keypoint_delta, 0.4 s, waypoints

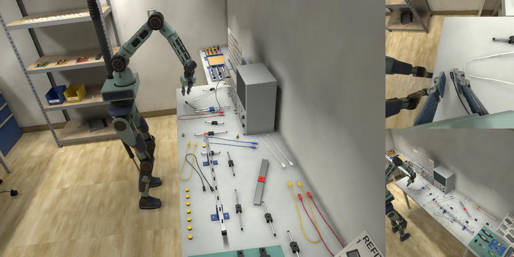R -145 898 1868, -21 87 45, 90 0 43, 26. Base. Camera 994, -6 55 84, 99 10 0

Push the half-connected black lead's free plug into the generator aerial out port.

R499574499501500502501500501
